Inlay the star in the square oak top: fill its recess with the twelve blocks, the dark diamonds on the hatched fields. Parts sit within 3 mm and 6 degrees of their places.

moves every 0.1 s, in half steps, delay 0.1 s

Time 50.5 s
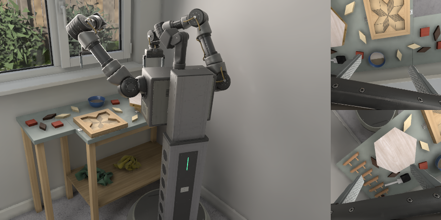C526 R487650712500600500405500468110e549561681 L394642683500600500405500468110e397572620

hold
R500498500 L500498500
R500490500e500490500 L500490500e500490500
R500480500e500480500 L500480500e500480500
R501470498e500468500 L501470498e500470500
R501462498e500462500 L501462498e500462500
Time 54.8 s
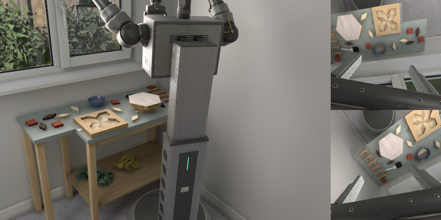C526 R486583711500600500406500466110e546494682 L393576681500600500406500466110e396506617

B500500535
B500500542
B500500548
R498500499 B500500555
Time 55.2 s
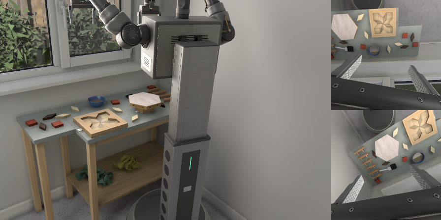C526 R474583706500600500410500456110e537494684 L385576665500600500410500456110e396506601

B500500561
L500500497 B500500566
B500500571
R500498497 B500500574
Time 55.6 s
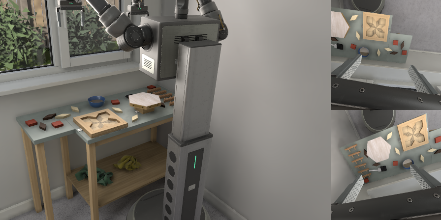C526 R456584695500600500419500441110e522494684 L376576639500600500419500441110e399506576

B500500579
B500500583
B500500585
L502498497 B500500585
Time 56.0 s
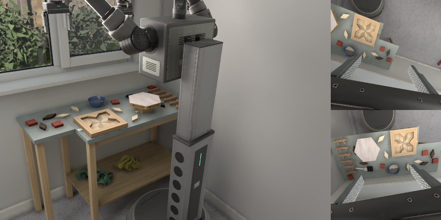C526 R437583676500600500435500424110e503494681 L373576603500600500435500424110e409506546

B500500587
B500500587
B500500586
B500500585
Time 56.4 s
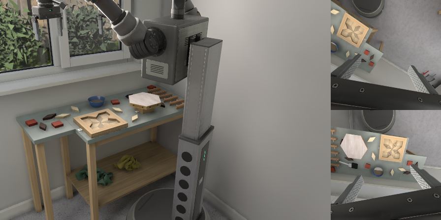C526 R421583647500600500459500409110e485494672 L380576559500600500459500409110e428506518

B500500583
B500500581
B500500578
L500498503 B500500574
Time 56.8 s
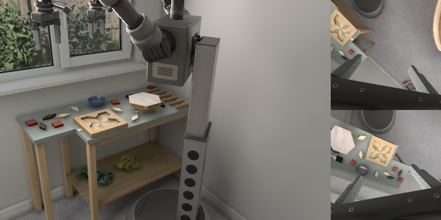C526 R414583621500600500482500402110e470494660 L395576525500600500482500402110e451506497

B500500568
B500500564
B500500558
B500500552
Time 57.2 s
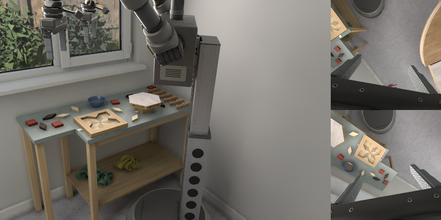C526 R413583599500600500501500400110e461494648 L412576502500600500501500400110e473506485

B500500545
L498500503 B500500539
R500500503 B500500531
B500500524
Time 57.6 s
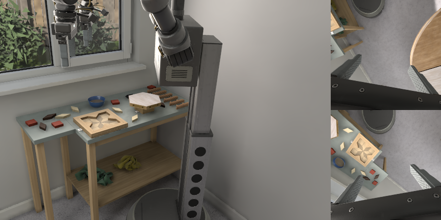C526 R415583586500600500513500401110e456494640 L425576489500600500513500401110e487506480

R499500504 B500500516
L499498504 B500500508
hold
hold
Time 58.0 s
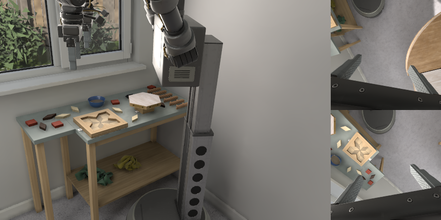C526 R415583583500600500516500401110e455494639 L428576486500600500516500401110e491506479

L499500502
hold
hold
R500500503500502500460
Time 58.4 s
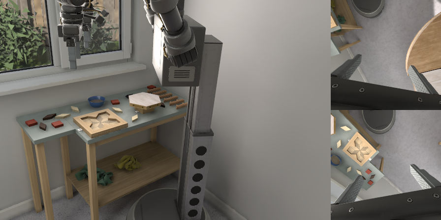C526 R415583583500600500516500401110e455494639 L428576487500600500516500401110e491506479

R502500521500512500460
R503502544500522500460
R504504574500534500467e481492572
R504508598500540500500e466498601
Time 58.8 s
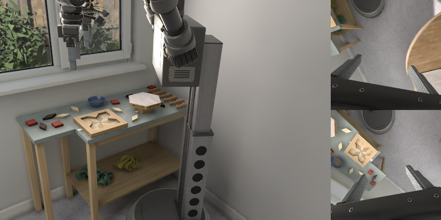C526 R415584588500600500506500400076e454493645 L428576486500600500516500401110e491506479

R507512615500542500500e457508621
R507516619500542500500e460514623
R507518619500542500500e469518620
R506520617500542500500e476524618
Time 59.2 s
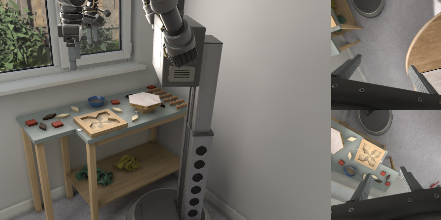C526 R416587613500600499475499403065e446495669 L428576487500600500516500401110e491505479

R508524613501542498500e481530614
R508528613501542498500e482538612
R508532613501542498500e486542610
R506534614502542501500e496544607
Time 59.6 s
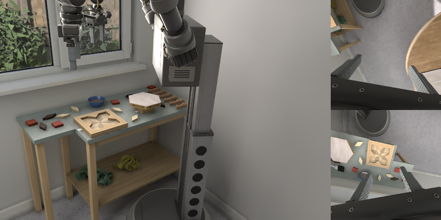C526 R417591632500600499452500412065e442502692 L428576486500600500516500401110e491505479

R507538612502542501500e499554606
R508542611502542501500e505556601
R507546608501542498500e513554597
R506548607501542498500
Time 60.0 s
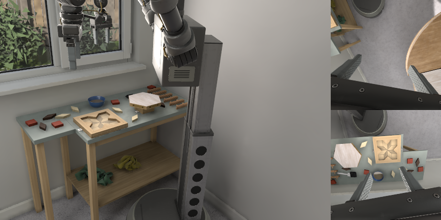C526 R418600656500600500427500432065e443513712 L428576487500600500516500401110e491506479

R507552605500542500500
R508556603502542501500
R506560602502542501500
R506564599501542498500e530564572
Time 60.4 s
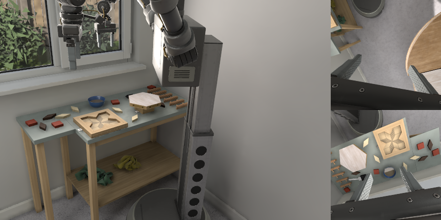C526 R419609674500600500412500452065e448525729 L428576487500600500516500401110e491506479

R505568594500542500500e533566567
R506572589502542501500
R505576587502542501500
R506580585502542501500
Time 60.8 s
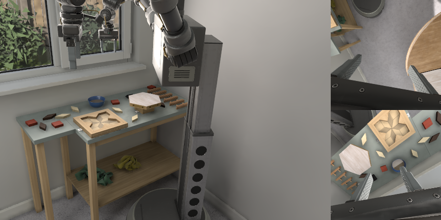C526 R420625694500600500402500482065e454539742 L428576487500600500516500401110e491506479

R504586581500542500500e533590550
R505590577500542500500e534596546
R504594571500542500500e531596536
R503596566502542501500e529588528
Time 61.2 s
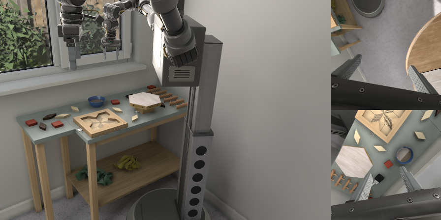C526 R420642709500600499400500510065e460557751 L428576487500600500516500401110e491505479

R504600561502544501500e528580522
R503602556502542501500e521566515
R503606551502542501500e515556510
R502608546502542501500e507548505 Le500500503
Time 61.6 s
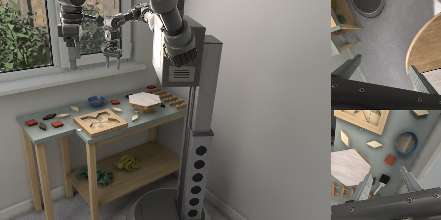C526 R421662720500600500407500538065e465570755 L428576487500600500516500401110e491506479

R501610540500542500500e500544500 Le500498503
R500610534499542502500
R499612526500542503500
R498614520500542503500
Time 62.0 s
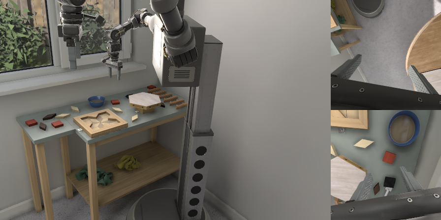C526 R422683728501600500422500562065e463578754 L428576487500600500516500401110e491505479

R497616515499542502500
R499614512499542502500
R498606506499542502500
R499594502499540502500
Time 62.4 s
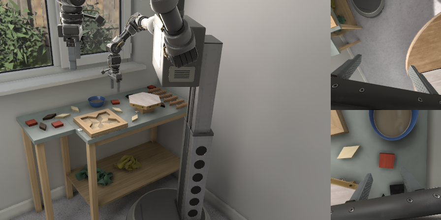C526 R422703730501600500440500580065e454586749 L428576487500600500516500401110e491505479

R498570499499536502500
R498546499500528503500
R498522499500516503500
hold
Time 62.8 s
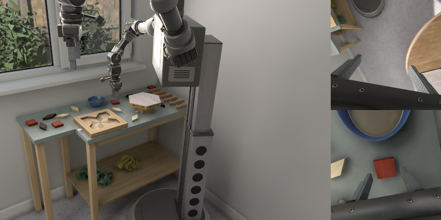C526 R421716731500600500459500591065e451593745 L428576487500600500516500401110e491505479

hold
R498498499500500500500
hold
hold
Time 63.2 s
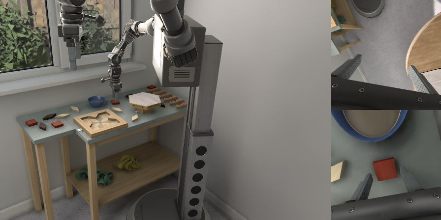C526 R421716731500600500460500592065e451593745 L428576487500600500516500401110e491505479

R500514497500500500495
R500526497
R501526498
R500514500
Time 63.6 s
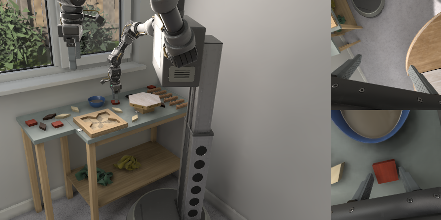C526 R421719730500600500460500592060e449596744 L428576487500600500516500401110e491505479

R500506500
hold
hold
R500500500500500500460
R500500500500500500460
